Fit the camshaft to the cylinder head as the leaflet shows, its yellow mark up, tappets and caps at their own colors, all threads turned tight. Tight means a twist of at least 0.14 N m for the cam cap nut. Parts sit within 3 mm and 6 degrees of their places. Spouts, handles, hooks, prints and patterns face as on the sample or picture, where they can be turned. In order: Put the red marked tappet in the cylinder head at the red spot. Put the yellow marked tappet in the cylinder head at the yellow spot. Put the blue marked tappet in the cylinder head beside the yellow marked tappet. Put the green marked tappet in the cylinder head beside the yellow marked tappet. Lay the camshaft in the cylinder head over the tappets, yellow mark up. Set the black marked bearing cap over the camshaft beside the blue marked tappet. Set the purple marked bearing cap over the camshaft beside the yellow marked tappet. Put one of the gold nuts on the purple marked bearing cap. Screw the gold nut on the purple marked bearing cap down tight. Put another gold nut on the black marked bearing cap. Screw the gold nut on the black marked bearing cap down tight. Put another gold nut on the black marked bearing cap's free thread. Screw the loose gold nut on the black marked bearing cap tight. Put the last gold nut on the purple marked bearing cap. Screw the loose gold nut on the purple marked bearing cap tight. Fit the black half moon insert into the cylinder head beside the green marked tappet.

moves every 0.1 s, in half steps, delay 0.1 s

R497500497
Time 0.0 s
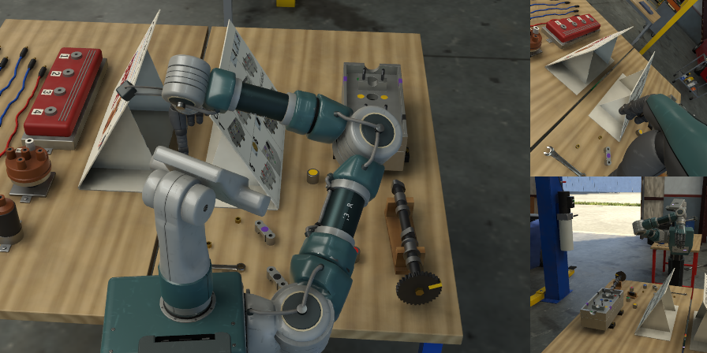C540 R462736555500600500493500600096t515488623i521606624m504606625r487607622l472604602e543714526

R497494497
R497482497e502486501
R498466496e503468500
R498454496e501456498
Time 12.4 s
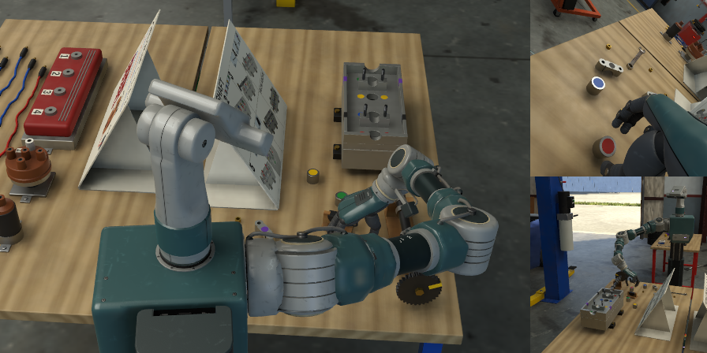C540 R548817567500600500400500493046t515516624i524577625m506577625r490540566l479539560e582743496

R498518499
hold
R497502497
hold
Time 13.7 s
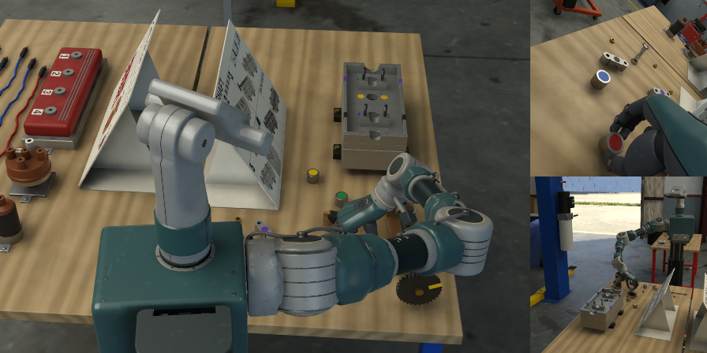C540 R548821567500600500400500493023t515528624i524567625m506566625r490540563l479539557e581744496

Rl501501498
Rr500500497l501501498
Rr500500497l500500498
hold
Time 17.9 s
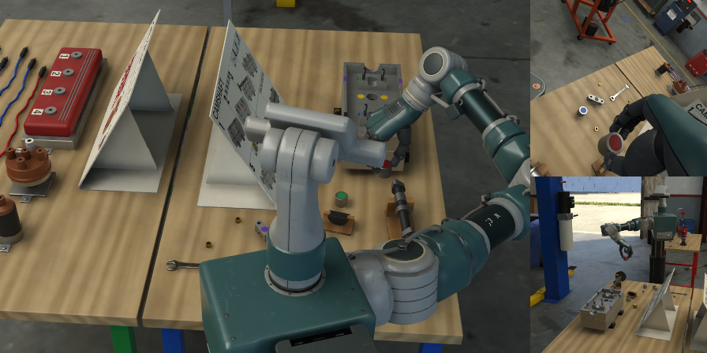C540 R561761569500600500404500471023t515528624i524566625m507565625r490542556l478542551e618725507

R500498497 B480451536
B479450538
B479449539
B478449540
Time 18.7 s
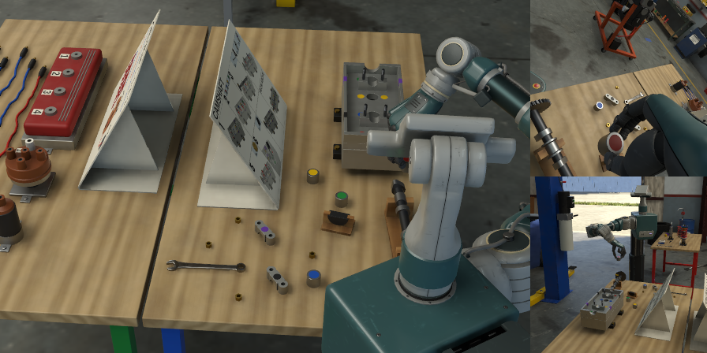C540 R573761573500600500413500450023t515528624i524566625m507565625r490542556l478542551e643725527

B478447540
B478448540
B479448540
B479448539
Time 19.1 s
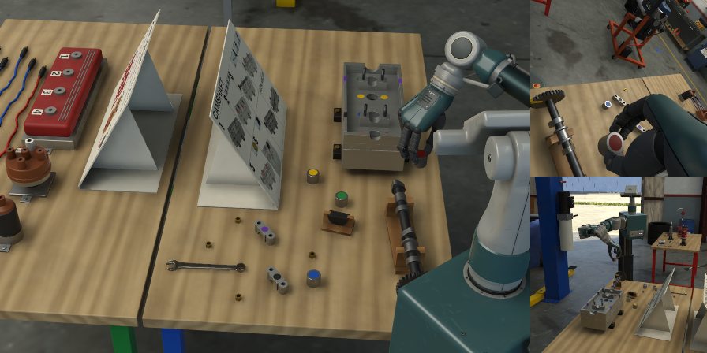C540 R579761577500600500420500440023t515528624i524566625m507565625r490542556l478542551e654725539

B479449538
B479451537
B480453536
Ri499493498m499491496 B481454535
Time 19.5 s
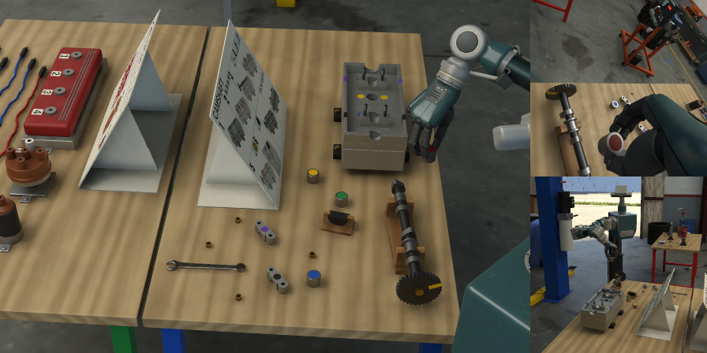C540 R585761581500600500427500432023t515528624i524566625m507565625r490542556l478542551e663725551

B482456534
B482458532
B483460530
B484462529
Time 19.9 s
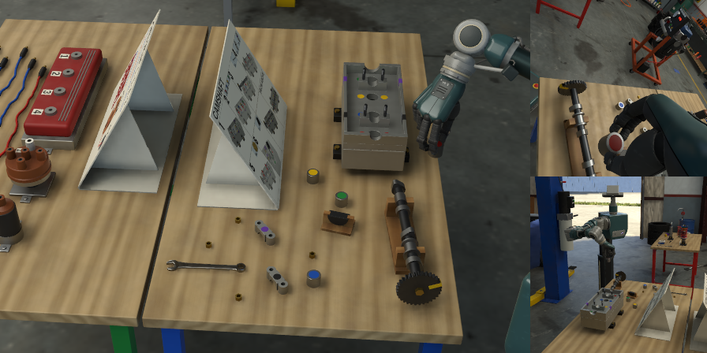C540 R589761585500600500434500425022t515528624i524566625m506565624r490542556l478542551e669725563

B485465527
B486468525
B487471522
B488473521
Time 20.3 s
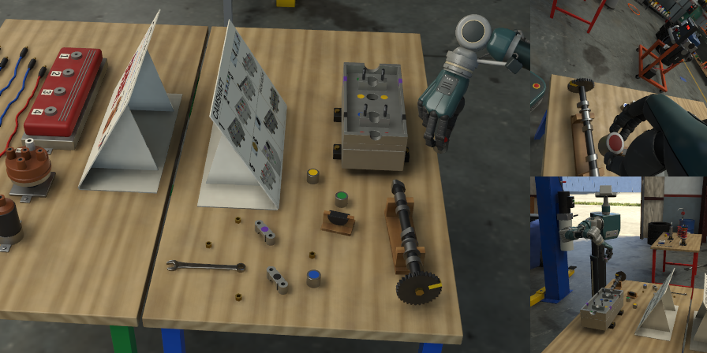C540 R592761589500600500440500420022t515528624i524566625m506565624r490542556l478542551e673725572

B489476518
B491479516
B492483513
B494486511
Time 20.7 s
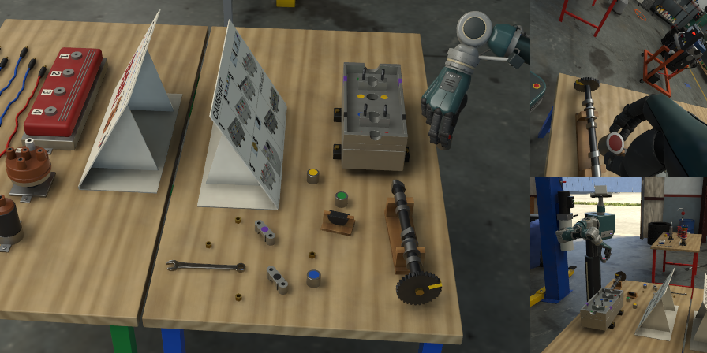C540 R594761591500600500444500417022t515528624i524566625m506565624r490542556l478542551e676725578

B495489509
B497492506
B498495504
hold
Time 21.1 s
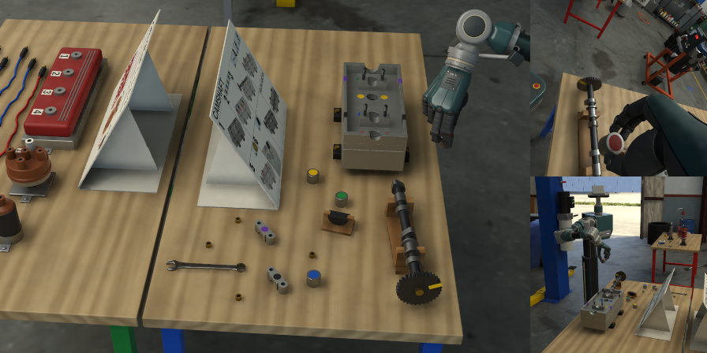C540 R594761592500600500446500416022t515528624i524566625m506565624r490542556l478542551e677725581

B500498502
B500495503
B501491506
B501487509
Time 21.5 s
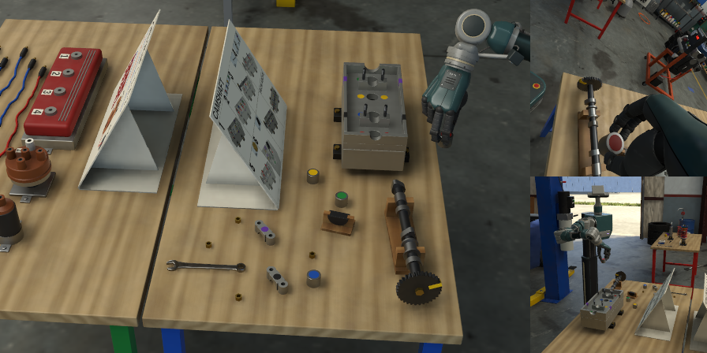C540 R594761592500600500447501415022t515528624i524566625m506565624r490542556l478542551e677725583

B502483512
B502480514
B502478515
B503475517
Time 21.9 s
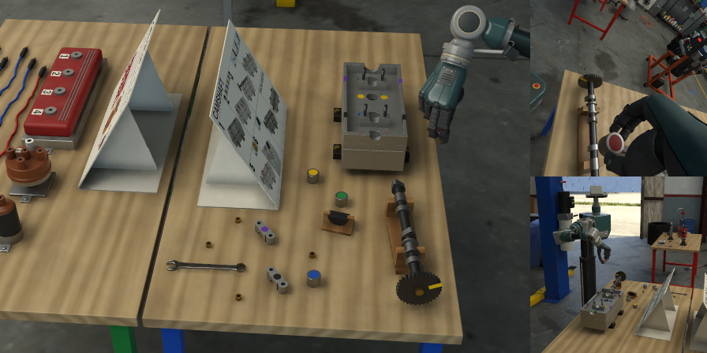C540 R592761597500600500450500413022t515528624i524566625m506565624r490542556l478542551e675725590

B503472520
B504469522
B504467524
B504464525
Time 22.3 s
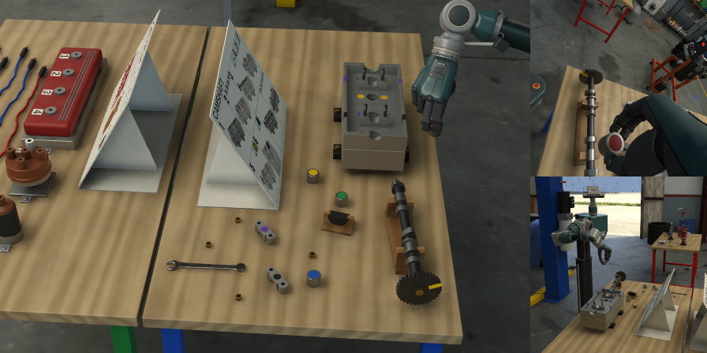C540 R589761604500600500455500411022t515528624i524566625m506565624r490542556l478542551e672725603

B504462527
B505459529
B505457530
B505455532
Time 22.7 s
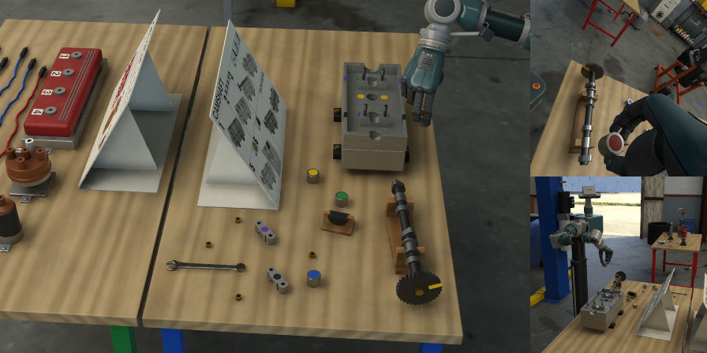C540 R584761613500600500463500407022t515528624i524566625m506565624r490542556l478542551e667725619

B506454533
B506453534
B506451534
B506450535
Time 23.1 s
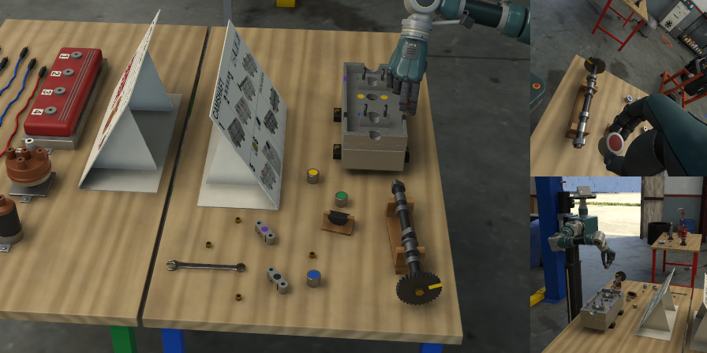C540 R577761623500600500472500404022t515528624i524566625m506565624r490542556l478542551e658725638

B507449536
B507449537
B506448537
B506448537
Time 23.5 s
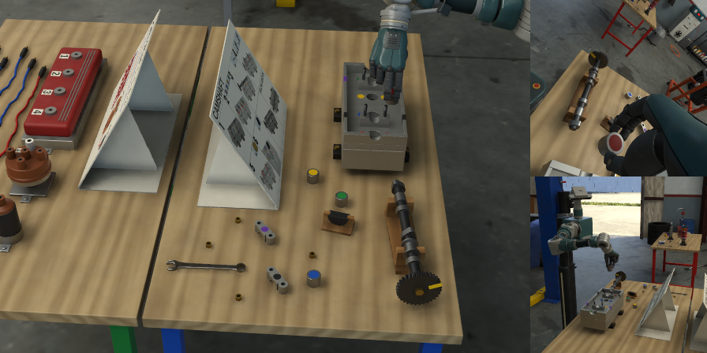C540 R568761634500600500482500402022t515528624i524566625m506565624r490542556l478542551e648725657

B507447537
B507448537
B507448536
B506449536
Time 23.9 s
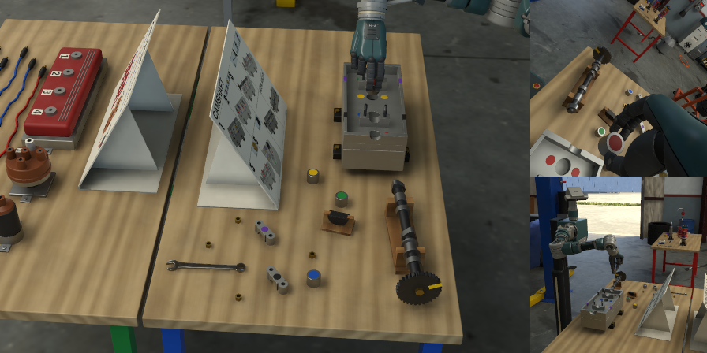C540 R558761643500600500493500400022t515528624i524566625m506565624r490542556l478542551e635725675

B506450535
B506451535
Rt500515496m500493497 B506453534
B506454533
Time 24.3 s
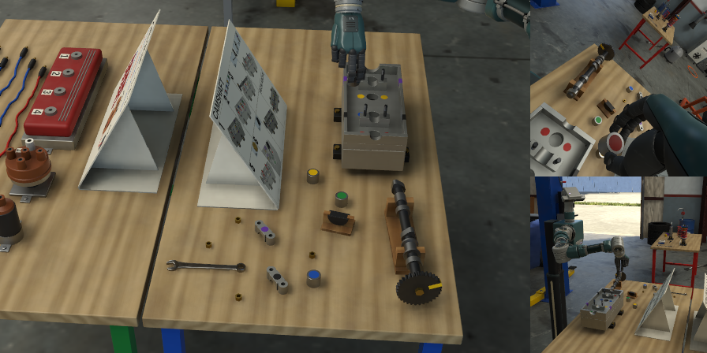C540 R548761651500600500504500400022t515528624i524566625m506565624r490542556l478542551e621725690

B505456532
B505457530
B505459529
B505461527
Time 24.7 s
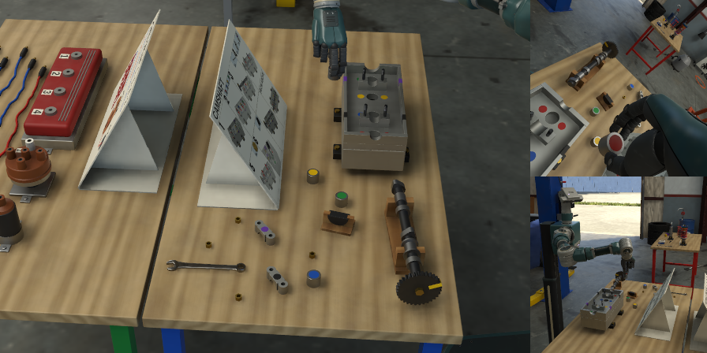C540 R538761657500600500513500401022t515528624i524566625m506565624r490542556l478542551e607725703

B504464526
B503467524
B503469522
B503472519
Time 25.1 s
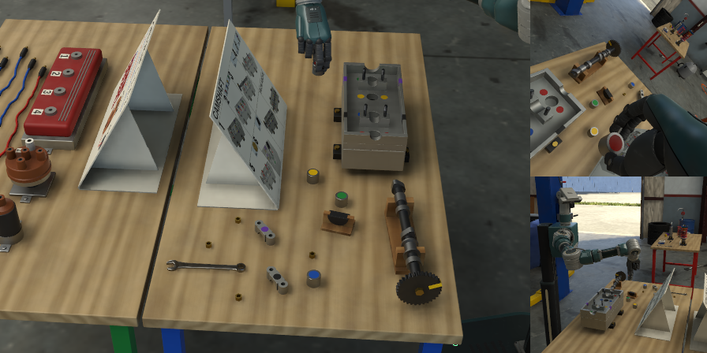C540 R530761662500600500520500402022t515528624i524566625m506565624r490542556l478542551e596725712

B503475517
B503478516
B502481514
B501484511
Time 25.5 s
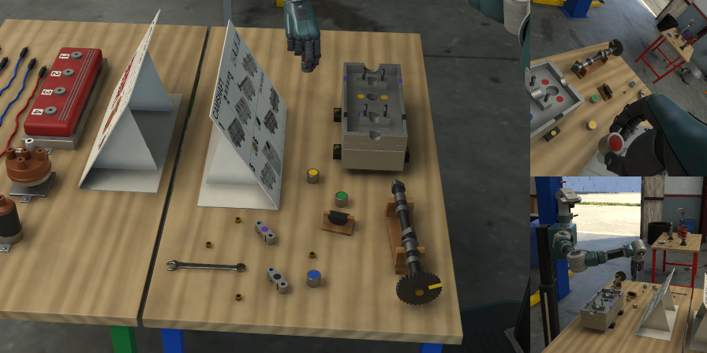C540 R524761664500600500525500403022t515528624i524566625m506565624r490542556l478542551e588725717

B501487509
B501491507
B501494504
hold
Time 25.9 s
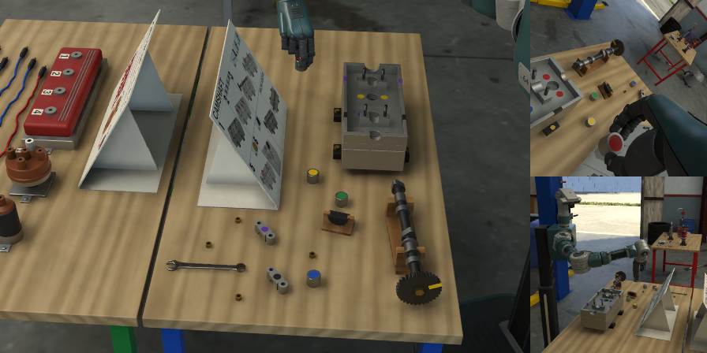C540 R521761666500600500527500404022t515528624i524566625m506565624r490542556l478542551e584725720

hold
hold
R512500494500496500500
R523504491500488500500
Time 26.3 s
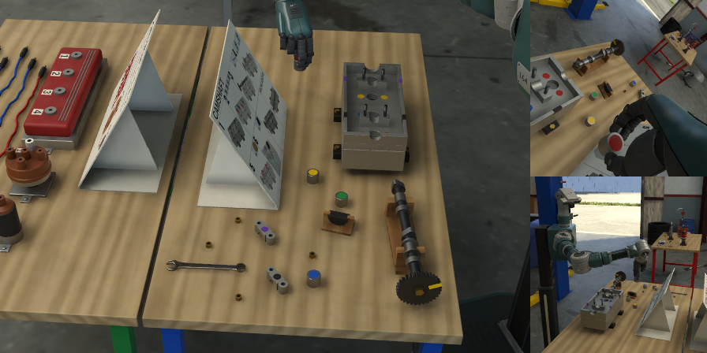C540 R521761665500600500528500404022t515528624i524566625m506565624r490542556l478542551e584725720

R541508484500478500500
R559510478500468500500
R581514470500458500500
R594518463500450500500
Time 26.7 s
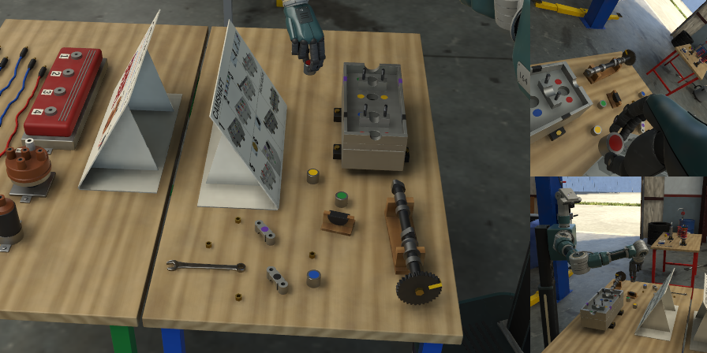C540 R530763662500600500545500411022t515528624i524566625m506565624r490542556l478542551e587726722

R603520460501444498500
R603522460501444498500
R601530461498444499500
R596542465498448499500e502506501
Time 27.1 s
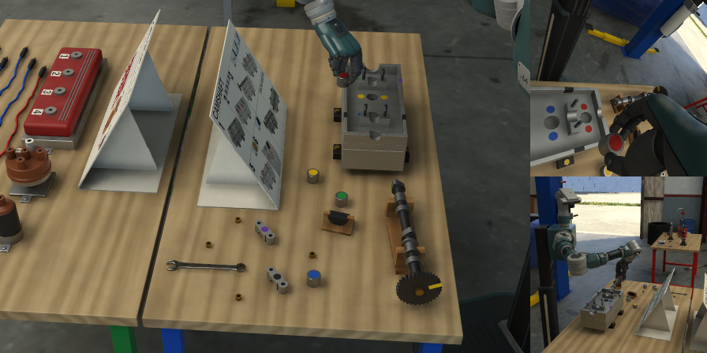C540 R551767654499600501576501435022t515528624i524566625m506565624r490542556l478542551e588728723

R578562471500458497500e497514495
R555578477501470498500
R531582487500484500500
R515570494500494500500
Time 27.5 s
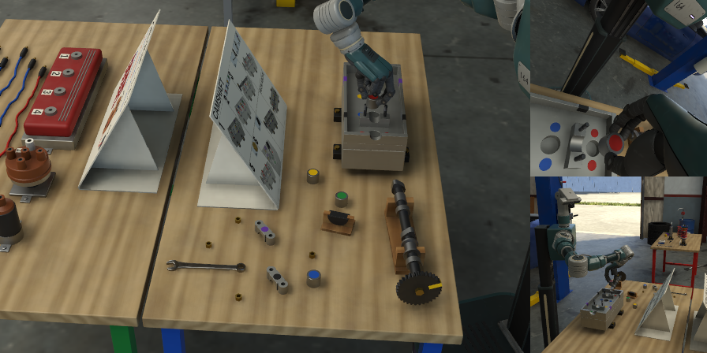C540 R565782649500600501591500459022t514528624i524566625m506565624r490543556l478542551e587732721

R506548499t502515496i499493498m500492497
R503530497
R503512497
hold
